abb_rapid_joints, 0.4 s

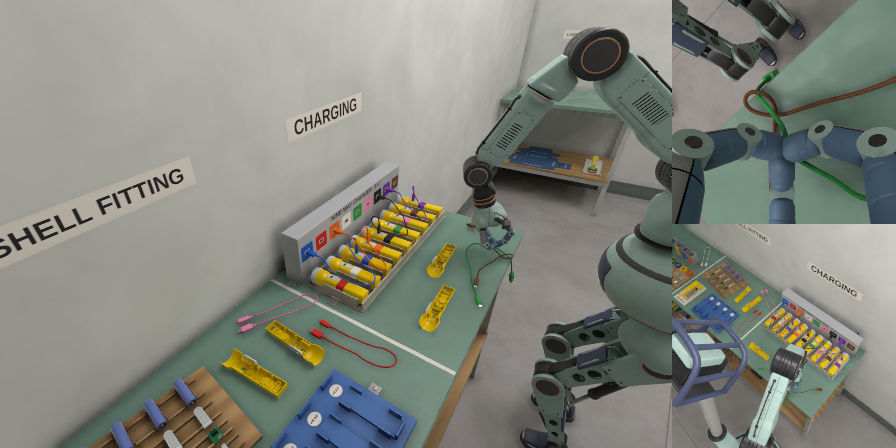R joints -18 35 111 -3 49 4, 332 121 39, -35 -11 -93, 89 28 -37, 0, tips 0 -7 133, 7 3 131, -7 2 131. Torso joints 268. Base. Camera 194 1087 679, 52 -67 -53, -81 -59 -4
MoveAbsJ [-18.3,34.5,110.6,-2.9,48.7,3.5], vmax, fine, tool0;
g_MoveTo 0.0;
Set_thumb [0.0,-6.5,133.4];
Set_index [7.2,3.0,130.9];
Set_middle [-7.0,2.3,131.1];
Set_torso [268.0];
Set_base [0.0,0.0,0.0];

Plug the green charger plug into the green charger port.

MoveAbsJ [-19.5,27.9,114.2,-5.5,52.1,0.5], vmax, fine, tool0;
Set_thumb [0.0,3.3,124.8];
Set_index [-4.6,-2.2,122.4];
Set_middle [5.9,-3.7,121.2];
Set_base [0.0,0.1,0.0];
